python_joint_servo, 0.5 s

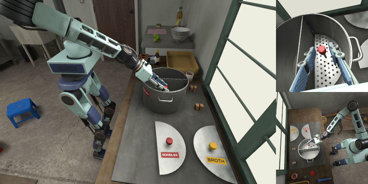R joints 84 65 63 130 -149 26 -95, 541 -157 161, 72 7 -69, 10 -100 -1, 40. Torso joints 424. Base. Camera 462 -736 587, -8 78 -63, 100 9 -3
arm.servo_j([1.469, 1.136, 1.101, 2.268, -2.600, 0.454, -1.663])
arm.gripper.move(0.040)
torso.move(0.424)
base.move(0.000, 0.000, 0.000)

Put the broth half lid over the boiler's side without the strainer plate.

arm.servo_j([1.521, 0.884, 1.159, 2.249, -2.381, 0.253, -1.701])
arm.gripper.move(0.042)
